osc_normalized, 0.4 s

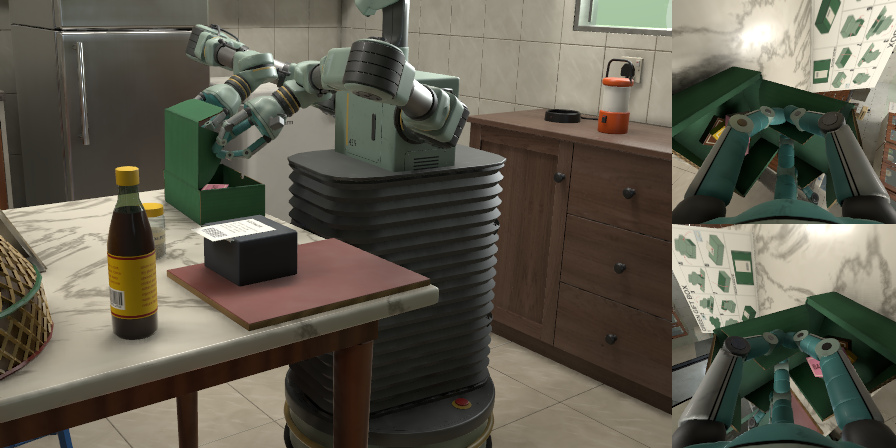R 496 -99 148, 80 17 -57, -59 38 -71, 1, tips 0 -7 145, 3 4 144, -14 4 148. L 494 92 148, 81 -16 -57, 58 40 71, 1, tips 0 7 145, 3 -4 145, -14 -4 149. Base. Camera 1073 1586 453, -48 -84 -27, -87 49 2

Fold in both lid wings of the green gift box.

[0.012, -0.143, 0.008, -0.037, 0.078, 0.379, 0.89, 0.000, 0.000, 0.000, 0.000, 0.000, 0.000, 0.000, 0.000, 0.000, 0.004, 0.146, 0.010, 0.030, 0.077, -0.379, 0.88, 0.000, 0.000, 0.000, 0.000, 0.000, 0.000, 0.000, 0.000, 0.000, 0.000, 0.000, 0.000]
